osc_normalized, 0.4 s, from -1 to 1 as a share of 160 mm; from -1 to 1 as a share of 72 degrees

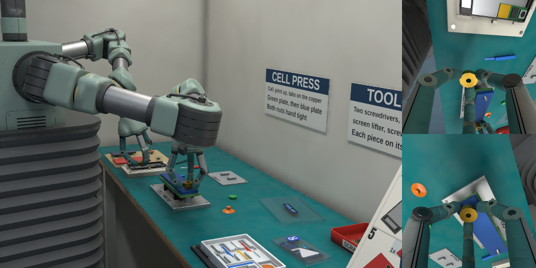R 395 -258 868, 0 0 -100, -33 94 0, 32, tips 0 -25 146, 21 11 146, -21 11 146. L 379 -15 874, 22 -14 -96, 89 43 14, 24, tips 0 20 146, 18 -10 145, -18 -9 145. Base. Camera -292 -1361 1290, 54 82 -22, 84 -55 1

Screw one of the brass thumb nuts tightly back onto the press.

[0.002, 0.000, 0.002, 0.001, 0.000, 0.644, 0.49, 0.000, 0.000, 0.000, 0.015, 0.017, 0.008, -0.002, 0.009, 0.000, -0.002, -0.008, 0.219, -0.113, -0.115, 0.050, 0.87, 0.000, 0.000, 0.000, 0.000, 0.000, 0.000, 0.000, 0.000, 0.000, 0.000, 0.000, 0.000]
